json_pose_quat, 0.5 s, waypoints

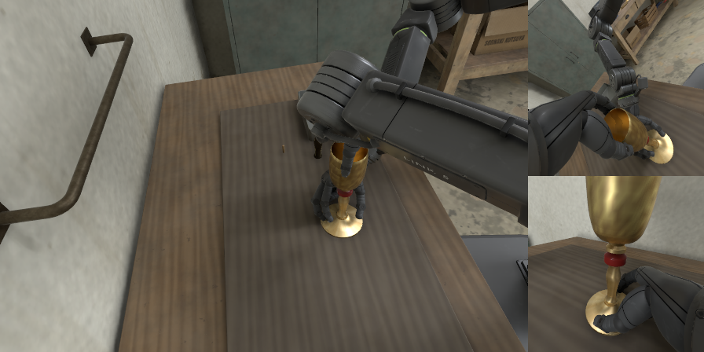R 549 47 768, -3 59 -80, 98 18 10, 48, tips 21 9 105, 20 64 105, 8 74 104, -8 36 48, -18 35 44. L 550 51 932, 1 0 -100, 22 97 0, 50, tips 12 -8 105, 19 -70 106, 4 -70 105, -8 -35 48, -18 -34 44. Camera 625 434 1316, 11 -66 -74, -99 -5 -10
{"right": {"position": [0.549, 0.047, 0.768], "rotation": [0.209, -0.595, -0.740, -0.233], "gripper": 0.048, "thumb": [0.021, 0.009, 0.105], "index": [0.020, 0.064, 0.105], "middle": [0.008, 0.074, 0.104], "ring": [-0.008, 0.036, 0.048], "little": [-0.018, 0.035, 0.044]}, "left": {"position": [0.550, 0.051, 0.932], "rotation": [0.004, 0.112, 0.994, -0.001], "gripper": 0.050, "thumb": [0.012, -0.008, 0.105], "index": [0.019, -0.070, 0.106], "middle": [0.004, -0.070, 0.105], "ring": [-0.008, -0.035, 0.048], "little": [-0.018, -0.034, 0.044]}}

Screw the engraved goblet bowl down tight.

{"right": {"position": [0.549, 0.047, 0.757], "rotation": [0.209, -0.599, -0.740, -0.226], "gripper": 0.034, "thumb": [0.013, 0.016, 0.105], "index": [0.020, 0.065, 0.105], "middle": [0.005, 0.068, 0.105], "ring": [-0.008, 0.035, 0.050], "little": [-0.018, 0.034, 0.045]}, "left": {"position": [0.550, 0.051, 0.930], "rotation": [0.001, -0.109, 0.994, 0.002], "gripper": 0.058, "thumb": [0.012, -0.003, 0.104], "index": [0.020, -0.076, 0.105], "middle": [0.004, -0.076, 0.105], "ring": [-0.008, -0.034, 0.048], "little": [-0.017, -0.034, 0.043]}}
